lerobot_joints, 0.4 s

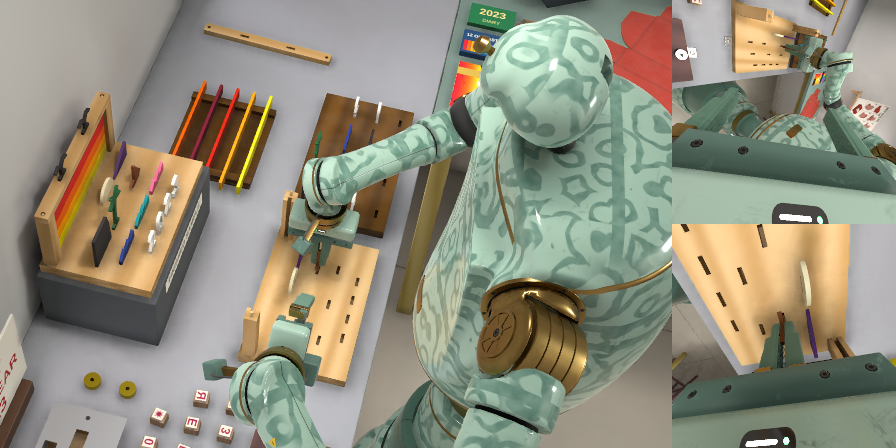R joints 8 28 -37 110 65 -117 -4, 310 -192 40, 0 0 -100, 100 -9 0, 5. L joints 32 62 -40 128 125 -75 61, 314 140 298, -9 -76 -64, -7 -63 77, 110. Torso joints 466. Base. Camera 269 944 1628, 1 -61 -80, -99 -13 9
{"right_j1.pos": 7.8, "right_j2.pos": 28.4, "right_j3.pos": -37.3, "right_j4.pos": 109.6, "right_j5.pos": 65.1, "right_j6.pos": -117.4, "right_j7.pos": -3.8, "right_grip.pos": 4, "left_j1.pos": 32.2, "left_j2.pos": 62.2, "left_j3.pos": -40.1, "left_j4.pos": 127.8, "left_j5.pos": 124.8, "left_j6.pos": -75.2, "left_j7.pos": 60.6, "left_grip.pos": 100, "t1.pos": 465.9, "forward.pos": 0.0, "left.pos": 0.0, "turn_left.pos": 0.0}

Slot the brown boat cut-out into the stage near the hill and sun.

{"right_j1.pos": 7.6, "right_j2.pos": 28.3, "right_j3.pos": -37.4, "right_j4.pos": 108.8, "right_j5.pos": 64.1, "right_j6.pos": -115.9, "right_j7.pos": -4.6, "right_grip.pos": 0, "left_j1.pos": 32.2, "left_j2.pos": 62.2, "left_j3.pos": -40.1, "left_j4.pos": 127.8, "left_j5.pos": 124.8, "left_j6.pos": -75.2, "left_j7.pos": 60.6, "left_grip.pos": 100, "t1.pos": 465.9, "forward.pos": -0.1, "left.pos": 0.0, "turn_left.pos": 0.0}
